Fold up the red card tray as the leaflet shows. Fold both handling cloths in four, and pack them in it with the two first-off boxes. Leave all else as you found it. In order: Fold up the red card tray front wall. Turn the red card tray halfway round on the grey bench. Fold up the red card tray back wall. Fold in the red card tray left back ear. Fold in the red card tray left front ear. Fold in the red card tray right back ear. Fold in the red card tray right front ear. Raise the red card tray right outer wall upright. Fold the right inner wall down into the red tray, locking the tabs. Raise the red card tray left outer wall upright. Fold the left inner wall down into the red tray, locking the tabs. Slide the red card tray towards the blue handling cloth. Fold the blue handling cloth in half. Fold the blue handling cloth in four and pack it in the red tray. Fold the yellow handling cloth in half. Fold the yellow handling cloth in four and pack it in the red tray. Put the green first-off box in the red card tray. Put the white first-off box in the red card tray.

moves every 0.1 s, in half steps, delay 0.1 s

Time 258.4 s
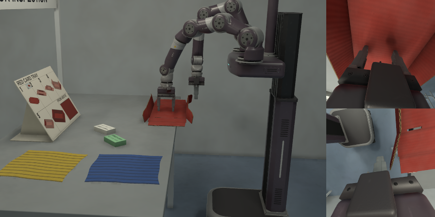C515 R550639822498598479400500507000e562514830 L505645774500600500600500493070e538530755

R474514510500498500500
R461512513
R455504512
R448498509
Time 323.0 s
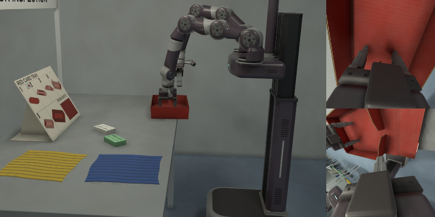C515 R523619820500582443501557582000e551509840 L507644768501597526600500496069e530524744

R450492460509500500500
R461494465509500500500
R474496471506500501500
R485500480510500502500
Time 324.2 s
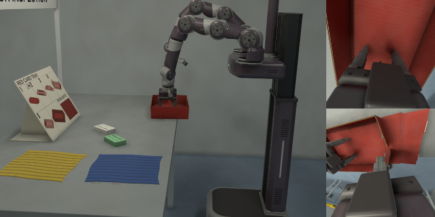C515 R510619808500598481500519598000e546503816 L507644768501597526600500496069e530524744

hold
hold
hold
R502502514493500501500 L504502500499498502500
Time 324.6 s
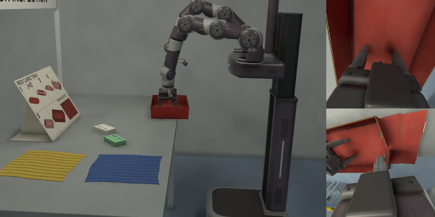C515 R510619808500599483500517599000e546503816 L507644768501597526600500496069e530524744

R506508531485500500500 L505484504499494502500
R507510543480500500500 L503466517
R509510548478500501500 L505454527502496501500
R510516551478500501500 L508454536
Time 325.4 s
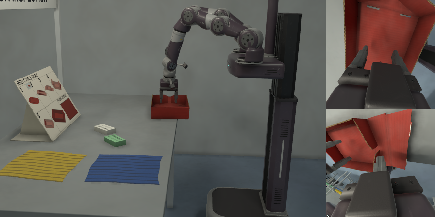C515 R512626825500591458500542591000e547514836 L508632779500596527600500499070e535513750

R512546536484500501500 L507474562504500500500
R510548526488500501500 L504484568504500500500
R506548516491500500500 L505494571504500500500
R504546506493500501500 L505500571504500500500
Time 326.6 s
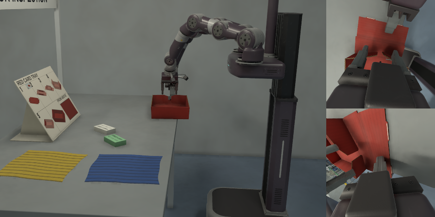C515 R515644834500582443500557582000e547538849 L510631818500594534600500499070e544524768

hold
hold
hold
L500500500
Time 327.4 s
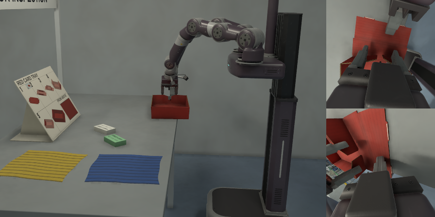C515 R515644834500582443500557582000e547538849 L510636818500594534600500499070e544528769

R501508498 L500526452
L503532444498500499500
L497524448
L500516452
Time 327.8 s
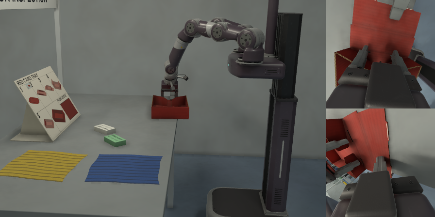C515 R515644834500582443500557582000e547538849 L510641808500594534600500499070e541529765

L501514459
L500514471
L500514485
L501516492
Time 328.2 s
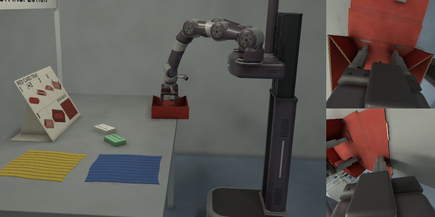C515 R515644834500582443500557582000e547538849 L509644801500594534600500500070e538529762

L502520495
hold
L502520495
hold
hold
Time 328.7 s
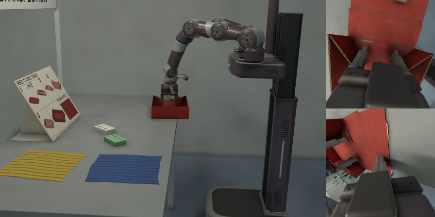C515 R515644834500582443500557582000e547538849 L509644801500594535600500500070e538530761

R507492508
R513478519
R523472526
R531470529
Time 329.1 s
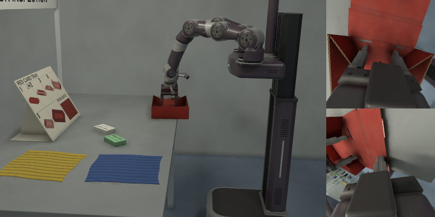C515 R517641837500583444500556583000e548536850 L509644801500594535600500500070e538530761

R541480532498500499500
R550492534
R552506530498500499500
R544516524498500499500
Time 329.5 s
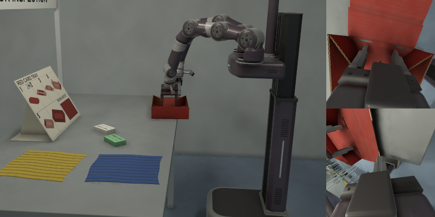C515 R526638844499582443500557582000e553531856 L509644801500594535600500500070e538530761

R533534510496500498500
R519548498
R508550488
R501540483
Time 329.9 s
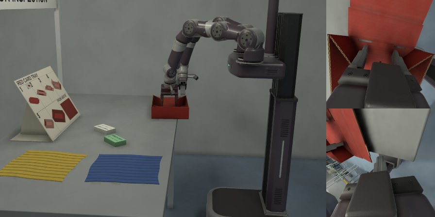C515 R532646846500581441501559581000e556537860 L509644801500594535600500500070e538530761

R500522487
R500506496
hold
hold
R500498476
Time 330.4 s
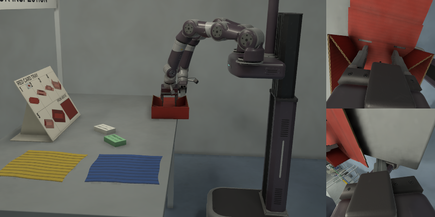C515 R532651845500581441501559581000e556542859 L509644801500594535600500500070e538530761

R500498452
R498494446
R498488451
R498482455
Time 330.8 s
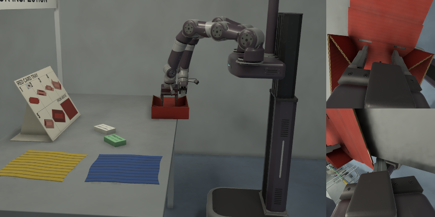C515 R532650837500581442501558581000e553539856 L509644801500594535600500500070e538530761

R499478460
R499474469
R500472476e491470491 Le501516503
R500468480
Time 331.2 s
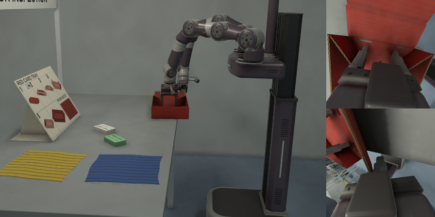C515 R532646829500581442501558581000e551534851 L509644801500594535600500500070e538530761

R499466482
R494466484
R485468484
R471470482
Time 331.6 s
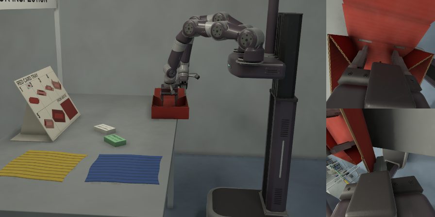C515 R532639826500581442501558581000e550527849 L509644801500594535600500500070e538530761

R458472476
R445476475
R439480474
R441482475 L502520495
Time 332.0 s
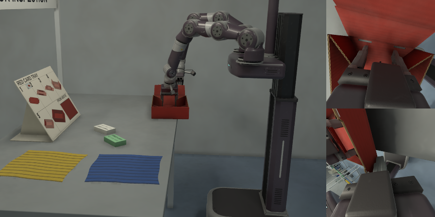C515 R523633822500581442501558581000e548523844 L509644801500594535600500500070e538530761

R445486477
R457490478
R469492481
R483496488
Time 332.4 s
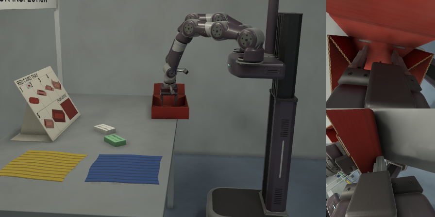C515 R512630817500581442501558581000e544524838 L509644801500594535600500500070e538530761

hold
hold
hold
L504516495497502501490
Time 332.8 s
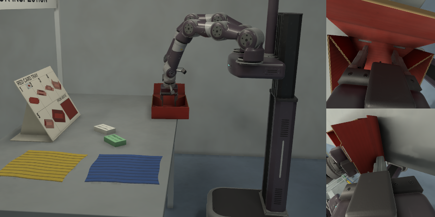C515 R510630816500581441501559581000e543524837 L509644801500594534600500500070e538530761

L505514494497502501490
L502512495499500502490
L501512494500500500490
R502498496 L501512494499500502490
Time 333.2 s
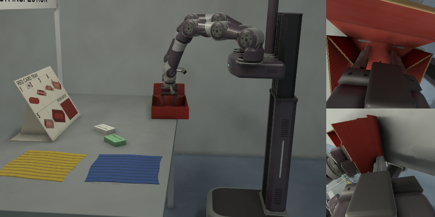C515 R510630816500581441501559581000e544524837 L509644800500594534600500500053e538530761

L502512496499500502490
L503512497500500500490
L502512496500500500490
L502512496499500502490
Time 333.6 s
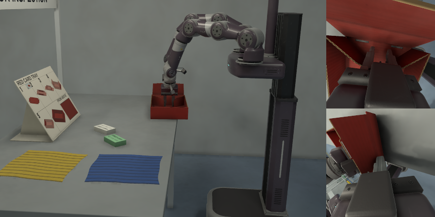C515 R510630816500581441501559581000e544524837 L509644800500594534600500500035e538529761

L501512498499500502490
L501512498500500500490
R500500500 L501512498500500500490
R497504512 L499510497500500500492
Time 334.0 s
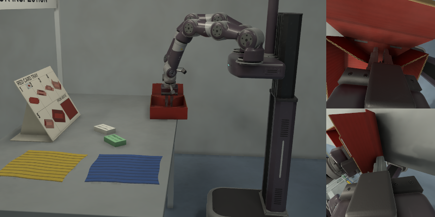C515 R510630816500581441501559581000e544524837 L509644800500594534600500500017e538529761

R492508527 L498510499499500502492
R489510539 L498510499
R491514544 L498510499500500500495
R493518549 L496508498
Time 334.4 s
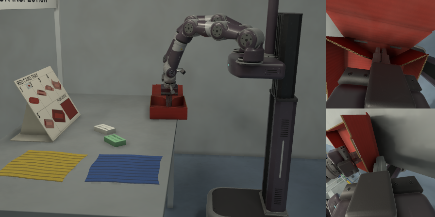C515 R509632821500581441501559581000e544527841 L509644800500594533600500500006e538529761

R495522548 L495506498
R498514528
hold
R501498498 L501506498
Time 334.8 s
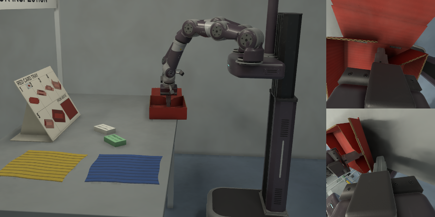C515 R508636830500581441501559581000e545534846 L508644799501594533600500499000e537530760

hold
hold
L501498498
hold
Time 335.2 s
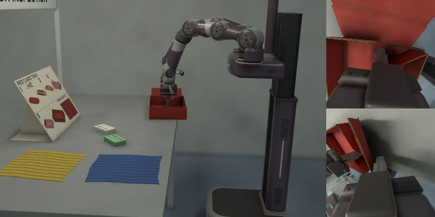C515 R508635830500581441501559581000e545533846 L508644799500594534600500499000e537530760

hold
hold
hold
L494494495
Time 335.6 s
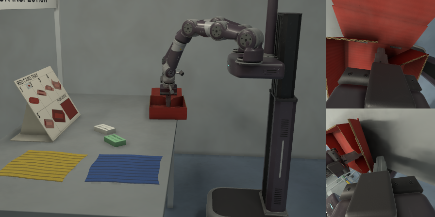C515 R507636830500581441501559581000e545533846 L508644799500594533600500500000e538529760

L483490488502500501500
L485490471500500500500
L493492453
L498492433496500500500
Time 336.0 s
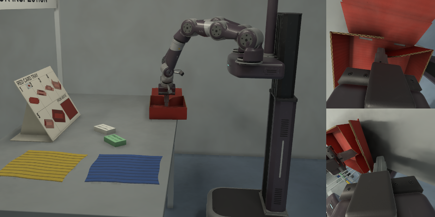C515 R507636830500581441501559581000e545533846 L505642796500594533600500499000e536529758

L501494426
L502498448
L503498479498500499500
hold
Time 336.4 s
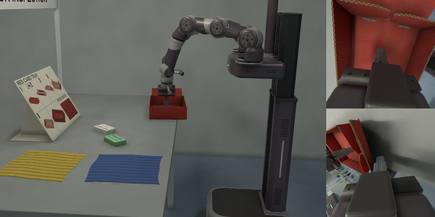C515 R508635830500581441501559581000e545533846 L505642784500595532600500500000e533525751

hold
L501498465497500501540
L500498432496500500540
L501498421496500500540
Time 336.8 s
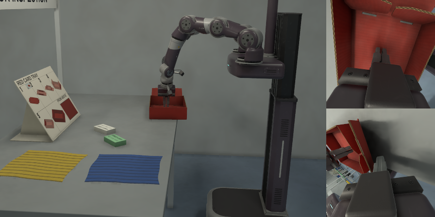C515 R508636830500581441501559581000e545533846 L505641779500595530600500499022e533524750

L503502427496500500533
L502506444496500500500
L502510461496500500500
L503514479
